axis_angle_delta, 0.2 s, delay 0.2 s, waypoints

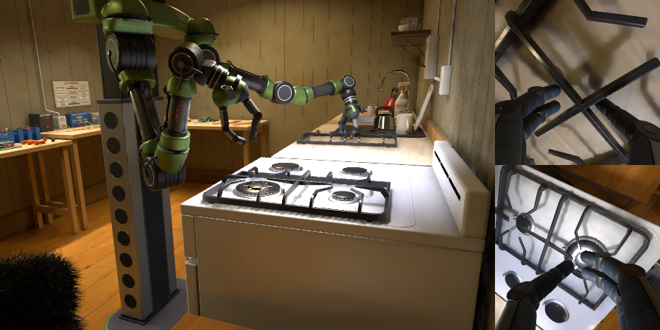R 499 -316 1074, 31 9 -95, -81 -49 -32, 8, tips 0 -13 145, 12 12 146, -12 12 146. L 623 659 950, -14 13 -98, 71 -68 -19, 43, tips 0 31 146, 12 -30 146, -12 -29 147. Base. Camera 845 -1132 1205, -38 90 -22, 92 38 -3

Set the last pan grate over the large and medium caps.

right position: 0.0 -0.1 0.0; rotation: 0.59 -0.59 0.55 0.3; gripper: 0.8; thumb: 0.0 0.0 0.0; index: 0.0 0.1 0.1; middle: 0.0 -0.1 0.0
left position: 0.1 0.0 -1.7; rotation: 0.22 0.37 -0.90 0.5; gripper: 4.1; thumb: 0.0 -0.2 0.0; index: 0.0 0.2 0.0; middle: 0.0 0.2 0.0
